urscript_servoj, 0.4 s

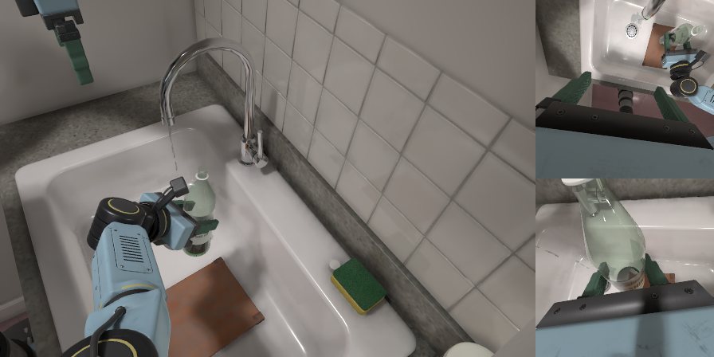R joints 101 32 -118 117 -148 57 -86, 518 -74 81, 73 22 -65, 30 -95 1, 59. L joints 137 24 -107 85 -48 98 -122, 409 106 371, 0 0 -100, 0 -100 0, 110. Torso joints 323. Camera 365 -490 709, 39 52 -76, 84 -53 7
servoj([1.7561, 0.5510, -2.0621, 2.0394, -2.5807, 1.0015, -1.4979]) # right
rq_move(119) # right
servoj([2.3897, 0.4119, -1.8631, 1.4871, -0.8413, 1.7100, -2.1255]) # left
rq_move(0) # left
set_torso([0.323])

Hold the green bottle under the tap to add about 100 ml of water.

servoj([1.7325, 0.3868, -2.0456, 2.0831, -2.5095, 1.0566, -1.4735]) # right
rq_move(137) # right
servoj([2.3888, 0.4123, -1.8635, 1.4890, -0.8421, 1.7080, -2.1251]) # left
